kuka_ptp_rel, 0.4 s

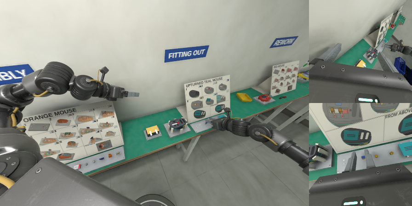R joints 62 38 -78 84 -28 -14 -105, 697 -173 69, 60 51 -62, 64 -77 0, 25. L joints 72 76 -51 141 -59 -22 -43, 503 309 321, 77 -37 -52, -31 -93 21, 110. Torso joints 718. Base. Camera 129 29 642, 70 26 -66, 35 -94 0

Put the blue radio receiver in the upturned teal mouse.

R: PTP_REL {A1 -0.48, A2 -0.08, A3 -0.16, A4 -1.17, A5 0.71, A6 0.91, A7 -0.82}
L: PTP_REL {A1 0.10, A2 -0.12, A3 -0.01, A4 0.04, A5 -0.17, A6 -0.05, A7 0.15}
